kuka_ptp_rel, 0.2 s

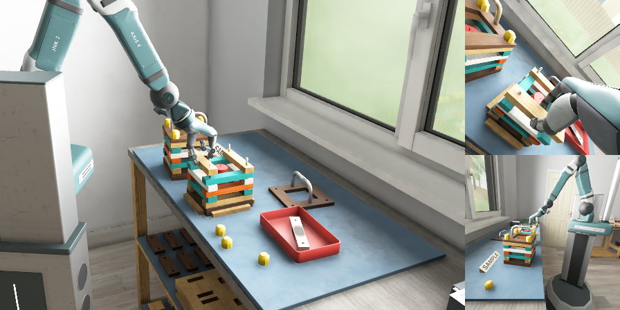R joints 64 15 138 -10 -4, 262 -380 158, -3 -3 -100, 49 -87 1, 13, tips 15 26 124, 15 64 125, 6 44 63. Torso joints 663. Base. Camera -1036 -507 714, 92 3 -38, 4 -100 3

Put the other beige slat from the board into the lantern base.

PTP_REL {A1 0.03, A2 0.88, A3 0.04, A4 -0.91, A5 -0.02}
GRIP(0.0)
